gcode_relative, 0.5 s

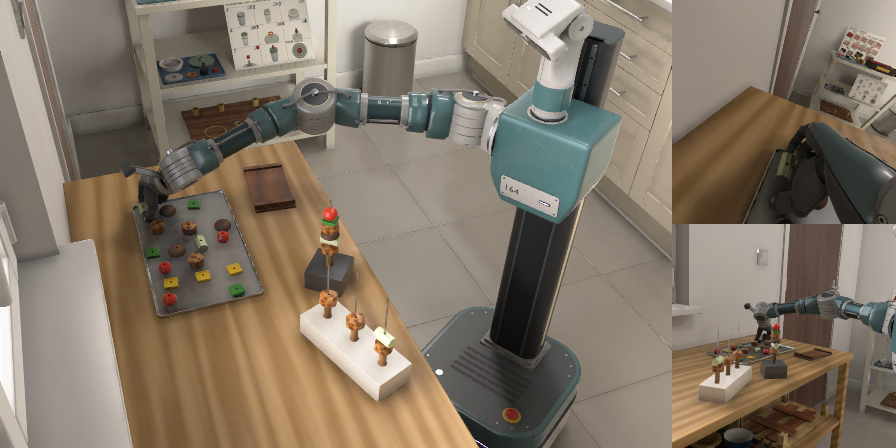R 575 -695 768, 30 -21 -93, -50 -86 3, 19, tips 17 23 106, 17 70 107, 6 44 69, -10 40 62, -21 39 55. Base. Camera 1335 469 1820, -61 -48 -63, -63 78 2

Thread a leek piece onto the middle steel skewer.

G91 G1 X-2.1 Y26.4 Z34.0 A-0.3 B-0.4 C2.3 S15.1
M100 (middle) 0.0 1.1 -2.7
M100 (ring) 0.1 0.9 -1.7
M100 (little) 0.7 0.9 -1.5
